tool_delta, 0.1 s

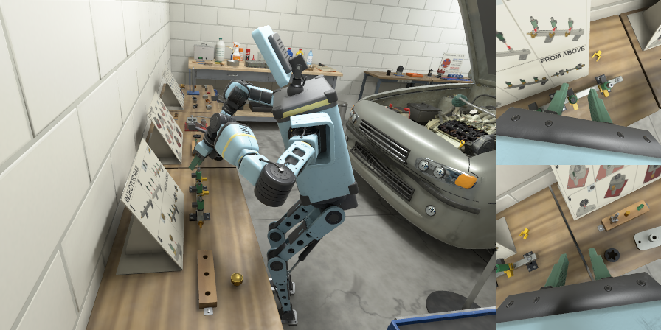R -120 532 1381, -50 87 3, 6 0 100, 40. L -153 532 1023, -47 86 19, 38 0 92, 39. Base. Camera 729, 4 45 89, 100 -8 0

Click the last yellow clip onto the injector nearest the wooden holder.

R500500500 L503503507500498490500 B500500500
